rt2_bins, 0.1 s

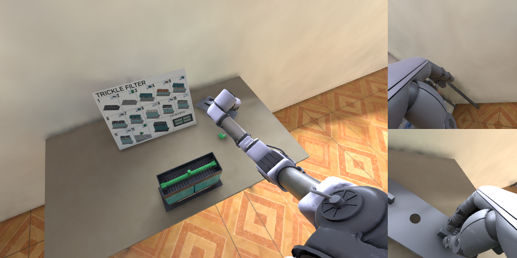R 490 -595 839, 0 0 -100, 20 -98 0, 2, tips 14 39 124, 21 56 125, 5 55 125, -11 40 60, -27 37 55. L 502 409 1070, 29 21 -93, -91 -25 -34, 96, tips 15 12 123, 26 -105 124, 5 -106 125, -16 -106 122, -40 -102 103. Base. Head -46 57. Camera 208 -50 1577, 38 -39 -84, -72 -70 0

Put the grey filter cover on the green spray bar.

0 128 128 144 128 128 128 255 128 128 128 128 128 128 128 128 128 128 129 126 128 129 126 128 128 128 128 128 128 0 128 128 128 128 128 128 128 128 128 128 128 128 128 128 128 128 128 128 128 128
